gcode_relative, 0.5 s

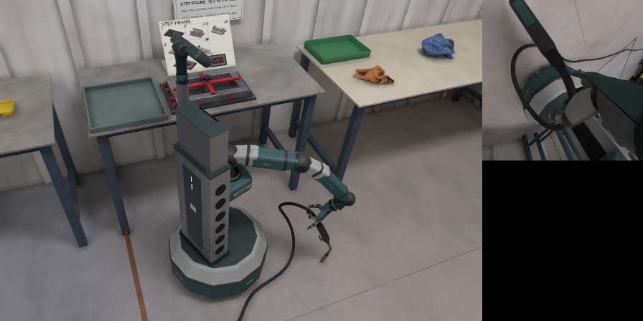R 400 -290 425, -13 92 -36, -70 -34 -62, 53, tips 20 26 125, 27 144 97, 5 44 112. Base. Camera -841 -1011 2044, 51 53 -68, 75 -66 5

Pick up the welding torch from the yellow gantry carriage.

G91 G1 X-9.4 Y0.4 Z8.3 A0.9 B1.4 C-1.0 S51.6
